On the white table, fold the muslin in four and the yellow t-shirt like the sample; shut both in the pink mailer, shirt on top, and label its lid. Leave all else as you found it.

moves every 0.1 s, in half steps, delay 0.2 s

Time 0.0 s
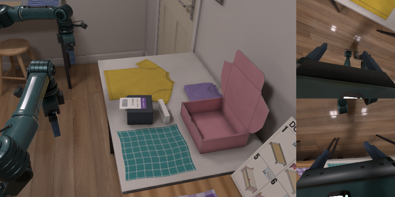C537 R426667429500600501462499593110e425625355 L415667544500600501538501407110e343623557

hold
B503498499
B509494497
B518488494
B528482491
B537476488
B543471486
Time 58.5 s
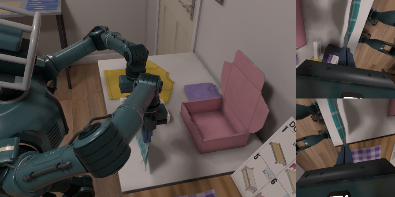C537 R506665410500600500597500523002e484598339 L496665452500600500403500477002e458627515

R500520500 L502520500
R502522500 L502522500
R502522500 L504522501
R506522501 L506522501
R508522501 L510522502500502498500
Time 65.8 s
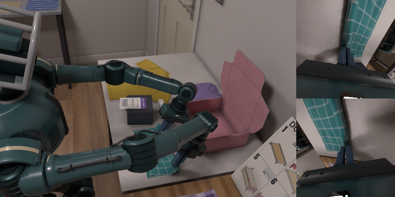C537 R533703416458590491588543520010e501637372 L523703458459590490412457479008e474650487

R508498501500500500508 L508496503500500500505
R508496501 L510496502
R508494501500500498500 L510496502500500498500
R512488504501500494500 L510490502501500494500
R513482504504500488504 L512482504504500488504
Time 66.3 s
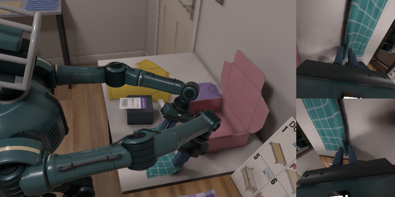C537 R535703416458590491588543520016e501639375 L525703459459590490412457479016e475650483

R512474504505500485500 L513472504505500485500
R512470500505500481500e499450469 L512468504505500481500e491470539
R508466499506500479500 L506466501506500479500e486466546
R502466498504500476500 L502466500506500477500
R496468499506500477500 L498468500504500476500
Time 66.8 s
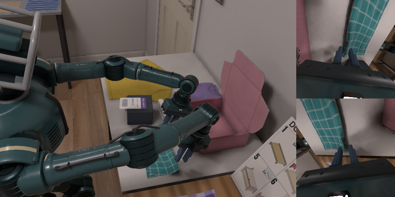C537 R538696417471595494593530522020e501632371 L528696460471595494407470478020e474645488

R494472499506500479500 L496470499504498478500
R494478497505500483500 L494476499505498483500
R496482497504500488500 L494482499504500488500
R498490500501500494500 L496490499501500494500
R498496502500500498500
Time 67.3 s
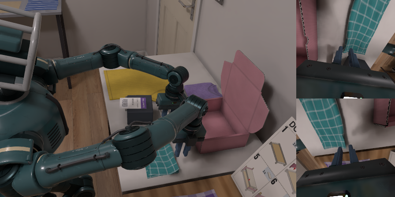C537 R537689417490599498597511523020e498620360 L527689459490599498403490477020e470639500

hold
hold
R498500502500496500500 L495494505500496498500
R496500501500490498503 L492486513500490498500
R493498503501486496500 L491480519502486498500
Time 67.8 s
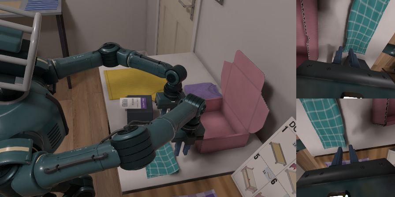C537 R537688417491600499597509523020e498618359 L526688459491600498403491476020e469638501

R493496503501484496500 L491480519502486498500
R491496505503484496500 L488478522503484496500
R489496504503482496506 L488476524501482496503
R489498504501480496500 L488474524501480496500
R491498507501478496500 L485474526503478496500
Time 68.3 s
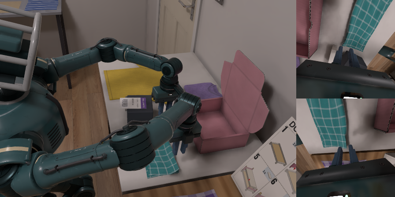C537 R534687418495600499593505538026e497616357 L523682465495600498408495462020e465635508

R488498508503478494500 L485474528503478496500
R489498506503476494503 L485476528503476496500
R487500508500474498500e498492500 L485478528503474496500
R486500510500474500500 L485482530503474496500
R486502512500474500500 L485486530502474498503
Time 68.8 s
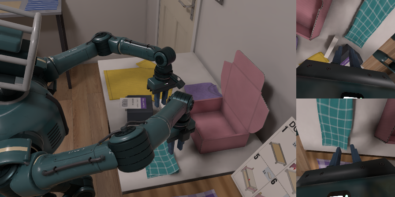C537 R531687420500600500583500555029e497615356 L520676472499600499417499445023e460632514

R486504512500472500503 L483486530500472500500
R486502512500470500500 L483486530500472502500
R486502514500470500500 L483486532500470500500
R486504514500470500500 L485488530500470500500e476488520
R485504516500470502503 L485488530500470500500
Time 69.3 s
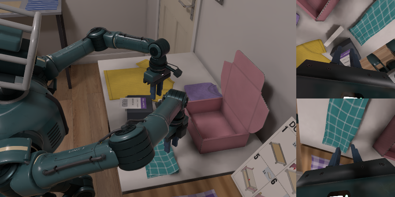C537 R528687423500600500566500575032e497615357 L515672480500600500434500425026e455630520

R485504516500470502500 L485488530500470502500
R485504516500470500500 L483490532500470502500
R485506518500468500500 L483490530500470500500
R485506518500470500503 L485490528502470500500
R485508516500470500500 L485492528502470500500
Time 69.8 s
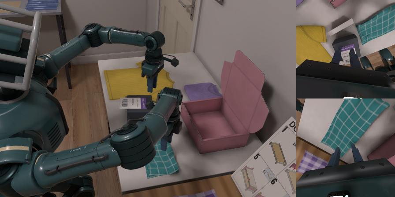C537 R524688427500600500543500590035e497617359 L511669488500600500457500410026e449629525

R485508516502472500500 L485494526500472500503
R487508516500472500500e500502512 L487494526500472500500
R487508516500472500500e500502514 L488494524500472502500
R487508514500474502500e500504512 L488494522500474502500
R487510514500476502503 L488496520500476500500
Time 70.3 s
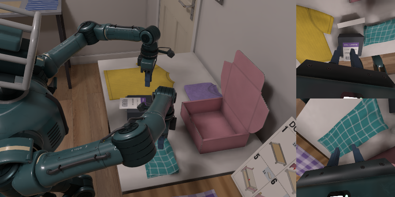C537 R520690431500600500517500599038e498618362 L507667495500600500483500401029e444628530

R490510512500476500500 L489496518500476500500
R490510512500478500500 L491498519500478500500
R490510511500480500500 L491498515500480500500
R490512511500480500500 L491498515500480500500
R490518509500482500500 L494498513500482500500
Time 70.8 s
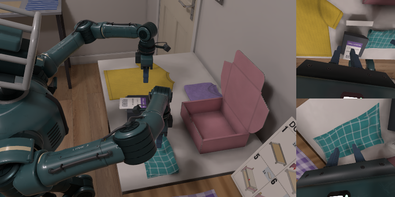C537 R517693435500600500493500600041e498620365 L504666501500600500507500400029e439628533

R492524509500484500503 L494498513500484500500
R495526507500486500500 L494500511502486500500e491490503
R495522507500488500500 L494500509502488500500e491492503
R497514504 L497500504500494500500
R500506502500498500500 L500500502
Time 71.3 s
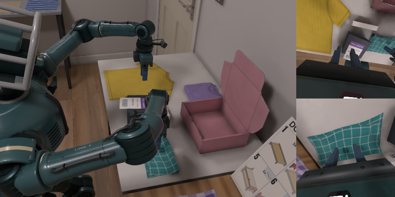C537 R515698437500600500479500598044e499623367 L503666504500600500521500402029e437628534

R500500500
hold
hold
R500504500
R498512498
R496518497
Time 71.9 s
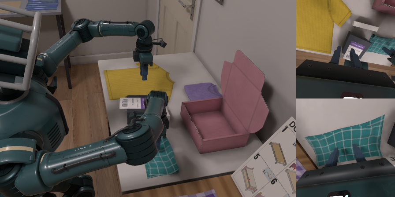C537 R515700438500600500477500597044e499624368 L503666504500600500522500403029e436628534

R496518497502498500500
R496516499
R496514499
R498508500
hold
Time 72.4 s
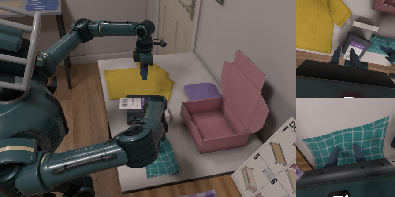C537 R514704437500600501477499597044e500626367 L503666504500600500522500403029e436628534

R500500500
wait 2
R500504500
R500508500
R500510500
R500508500
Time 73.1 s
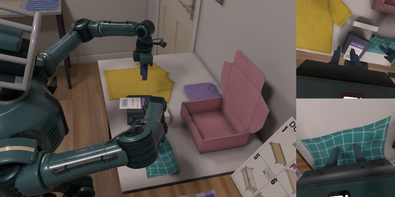C537 R514705437500600501477499597044e500627367 L503666504500600500522500403029e436628534

R500508500
R500510500
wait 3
R500510500498500500496
hold
R500508498498500500497
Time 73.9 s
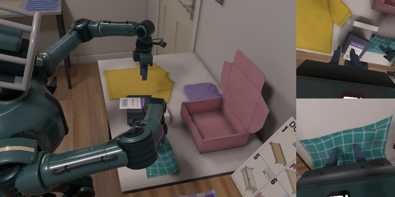C537 R514706437500600501477499597044e500628367 L502666504500600500522500403029e436628534

hold
R501510496498500502497
hold
hold
hold
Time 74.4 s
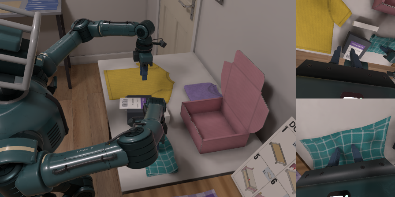C537 R514706438500600501476499597036e500628367 L502666504500600500522500403029e436628534

R499508496498500500495
hold
R500510498
hold
R498510498500500500496
hold
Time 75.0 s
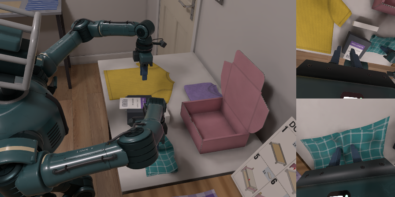C537 R514706437500600501476499597031e500628367 L502666504500600500522500403029e436628534

R499510496498500502497
hold
R500508498498500500497
R500510498
hold
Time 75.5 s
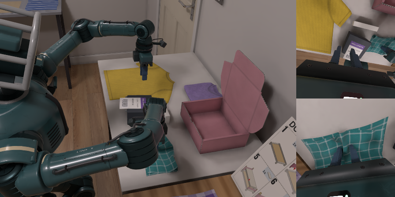C537 R514706437500600501476499597025e500628367 L502666504500600500522500403029e436628534

hold
R498510498500502502495
hold
hold
hold
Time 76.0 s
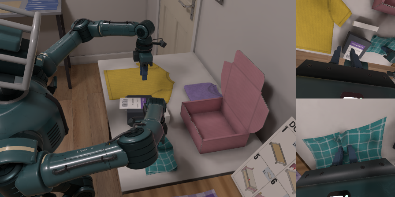C537 R514706437500600501477499597018e500628367 L502666504500600500522500403029e436628534

R500508498498500500496
hold
R498510498498500500497
hold
R500510498500500502497
hold
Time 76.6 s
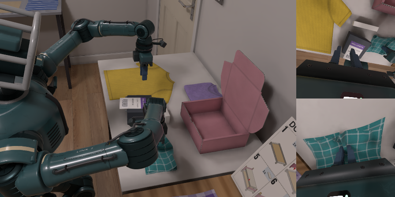C537 R514706437500600501477499597012e500628367 L502666504500600500522500403029e436628534

hold
hold
R498508498498500500496
R498510498498500500504
hold
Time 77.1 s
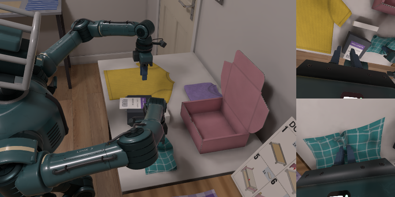C537 R514706437500600501477499597010e500628367 L502666504500600500522500403029e436628534

hold
R498510498500500502490
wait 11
R500498500
R498492500498500500500
R498484500
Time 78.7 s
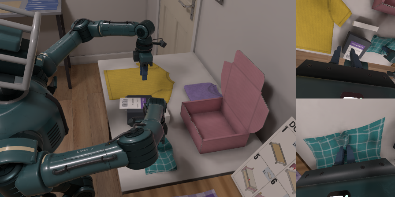C537 R514706437500600501477499597009e500628367 L502666504500600500522500403029e436628534

R498476500
R500470500
R500468502
R500466502
R502464502498500500500
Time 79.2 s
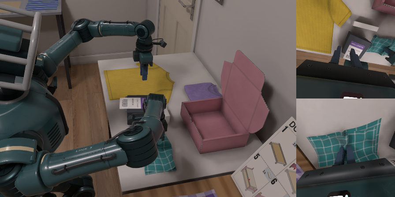C537 R513701437500600500477500597009e500625367 L503666504500600500522500403029e436628534

R500462502
R499462504
R499460504
R499460506
R499462506
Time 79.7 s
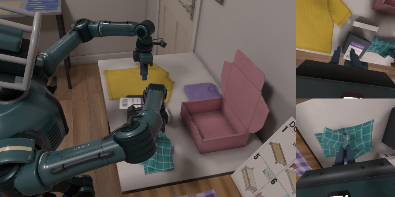C537 R513690438500600499477501597009e498620367 L503666504500600500522500403029e436628534

R499464508
R499466508
R499468508e491482507
R499470508e491482507
R497474506
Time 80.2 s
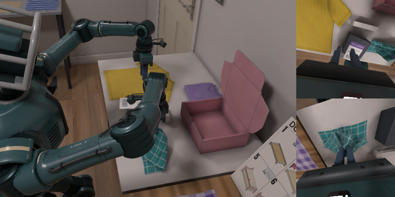C537 R513681440500600499477501597009e497617368 L503666504500600500522500403029e436628534

R499478506
R499482506
hold
R500498500
hold
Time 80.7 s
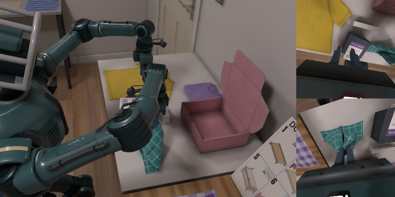C537 R513675441500600499477501597009e495614369 L503666504500600500522500403029e436628534

hold
hold
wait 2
R502500498
hold
hold
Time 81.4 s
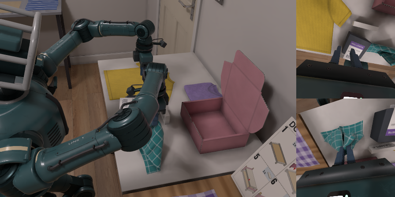C537 R513674441500600499477501597009e495614369 L503666504500600500522500403029e436628534

hold
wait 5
R508502501
R518504503
R524504504
R528504503
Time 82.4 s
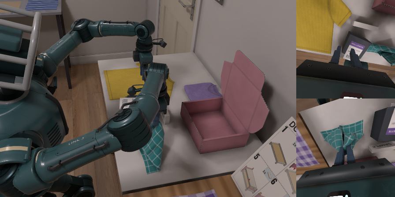C537 R514675441500600499477501597009e495614369 L503666504500600500522500403029e436628534

R530506503
R532510503
R534512506
R535512506
R536516504502500498500
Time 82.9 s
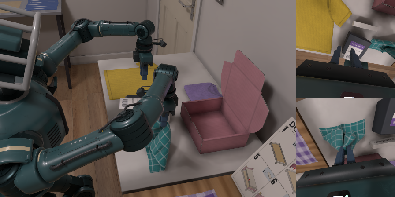C537 R522677442500600499477501597009e496617372 L503666504500600500522500403029e436628534

R536518504
R536520504503500496500
R535526506501498494500
R536530504501498492500
R532534505501500492500
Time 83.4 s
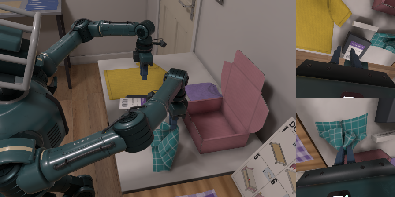C537 R533682443502600501477500597009e497623377 L503666504500600500522500403029e436628534

R530534505501500492500
R528534505503500494500
R528532503503500494500
R524532502501500492500
R522530504502500490500
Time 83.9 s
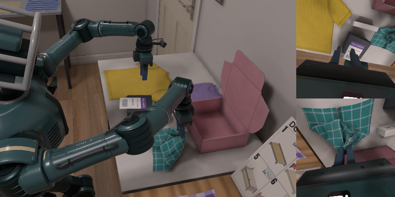C537 R540690444507600502477500597009e498628379 L503666504500600500522500403029e436628534

R518528503501500492500
R516528503503500494500
R514524502503500494500
R512522502501500494500
R508518501501500494500
